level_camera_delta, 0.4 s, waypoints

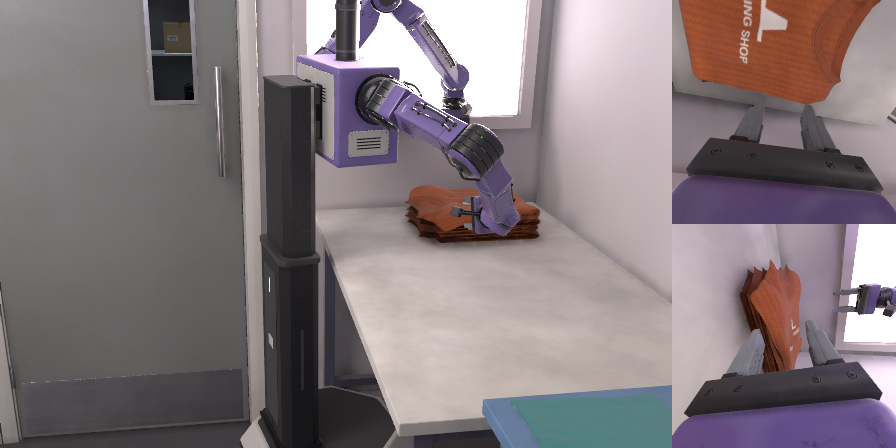R 368 619 1975, -19 25 95, -8 -97 24, 59. L 361 513 2324, 0 100 1, -99 0 -16, 50. Base. Camera 744, 0 31 95, 100 -1 0

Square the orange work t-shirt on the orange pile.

R500517499503505504500 L500500500 B500500500
